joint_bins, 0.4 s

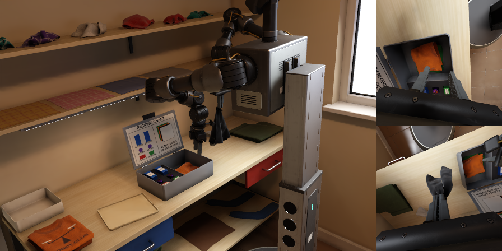R joints 114 9 -125 128 -54 -3 35, 404 -119 1126, 8 -2 -100, 22 98 0, 2. L joints 77 13 -115 112 -68 -30 68, 398 102 951, 14 -2 -99, -85 50 -13, 44. Torso joints 932. Base. Camera -683 1385 1746, 62 -70 -36, -77 -64 -7

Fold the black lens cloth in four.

129 128 129 129 128 129 129 5 127 128 128 127 129 128 127 102 130 128 128 128
